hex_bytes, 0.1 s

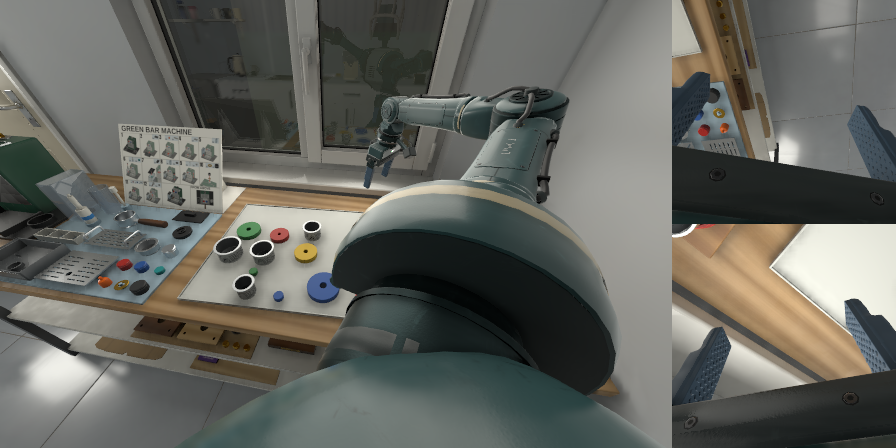R 131 352 650, -12 99 11, -67 0 -74, 91. L -405 166 114, 0 100 0, -50 0 -87, 110. Base. Head -60 40. Camera 518, 0 64 77, 100 0 0

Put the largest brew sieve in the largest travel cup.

75A8F68437F47F17992BA800800800800800800000800800800800800
